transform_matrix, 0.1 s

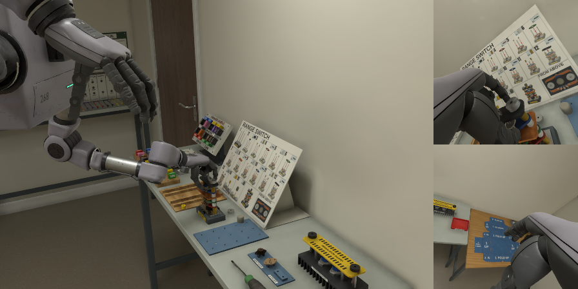R 325 -309 598, 0 0 -100, 100 0 0, 96, tips 15 -12 123, 26 105 124, 5 106 125, -16 106 122, -40 102 103. L 348 422 147, 23 25 -94, -63 -70 -34, 26, tips 15 -19 124, 23 -77 126, 5 -43 74, -11 -40 66, -27 -38 59. Base. Camera 553 -887 752, -12 94 -33, 99 11 -4
right matrix: 0.000 1.000 0.000 0.325 1.000 0.000 0.001 -0.309 0.001 0.000 -1.000 0.598; gripper: 0.096; thumb: 0.015 -0.012 0.123; index: 0.026 0.105 0.124; middle: 0.005 0.106 0.125; ring: -0.016 0.106 0.122; little: -0.040 0.102 0.103
left matrix: 0.742 -0.630 0.230 0.348 -0.671 -0.697 0.254 0.422 0.000 -0.342 -0.940 0.147; gripper: 0.026; thumb: 0.015 -0.019 0.124; index: 0.023 -0.077 0.126; middle: 0.005 -0.043 0.074; ring: -0.011 -0.040 0.066; little: -0.027 -0.038 0.059
base: 0.000 0.000 0.000

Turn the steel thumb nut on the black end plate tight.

right matrix: 0.000 1.000 0.000 0.325 1.000 0.000 0.000 -0.310 0.000 0.000 -1.000 0.599
left matrix: 0.740 -0.633 0.229 0.360 -0.673 -0.696 0.252 0.410 0.000 -0.340 -0.940 0.147; gripper: 0.028; index: 0.023 -0.080 0.126
base: 0.000 0.000 -0.001
